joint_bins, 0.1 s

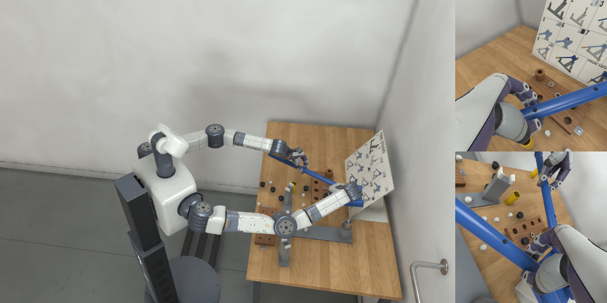R joints 74 37 -32 38 78 -92 -84, 691 -417 991, 17 -7 -98, 29 96 -2, 16, tips 14 30 124, 23 61 125, 7 62 125, -10 43 56, -22 42 51. L joints 87 -8 -87 49 56 -59 93, 716 -173 989, 9 -47 -88, -95 -30 7, 15, tips 17 -30 124, 25 -61 125, 10 -59 124, -10 -43 56, -22 -41 51. Torso joints 676. Base. Camera -352 -1046 2425, 41 59 -70, 81 -59 -3

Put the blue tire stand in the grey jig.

128 128 128 129 128 128 128 4 128 128 128 128 128 128 128 128 128 128 128 128 128 128 128 128 128 128 129 128 128 128 1 128 128 128 128 128 128 128 128 128 128 128 128 128 128 128 128 116 116 128
